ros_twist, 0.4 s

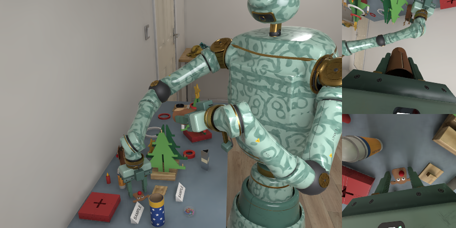R 553 -189 765, 0 -1 -100, -100 10 0, 47. L 469 13 1119, -1 -95 -30, 100 -1 0, 45. Base. Camera 965 653 1484, -52 -75 -40, -81 58 -4

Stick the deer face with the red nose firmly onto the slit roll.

right_twist: {linear: {x: -0.011, y: 0.012, z: 0.001}, angular: {x: 0.00, y: 0.00, z: 0.00}}
right_gripper: {position: 0.044}
left_twist: {linear: {x: 0.000, y: 0.000, z: 0.000}, angular: {x: 0.00, y: 0.00, z: 0.00}}
left_gripper: {position: 0.042}
cmd_vel: {linear: {x: 0.000, y: 0.000}, angular: {z: 0.000}}
